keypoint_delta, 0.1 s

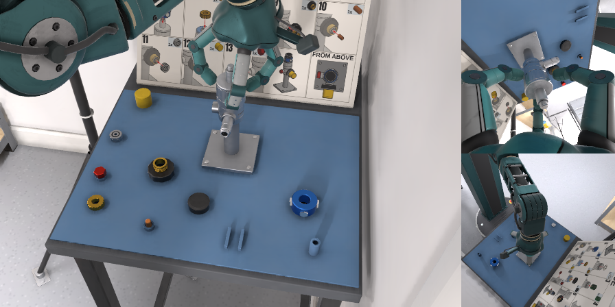R -4 476 556, -21 97 -13, -84 -25 -48, 52, tips 0 -34 139, 30 17 139, -29 17 138. Base. Camera 613, 0 74 67, 100 1 0

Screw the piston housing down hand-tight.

R500500500497499497504501503t500502499i498498499m502499499 B500500500
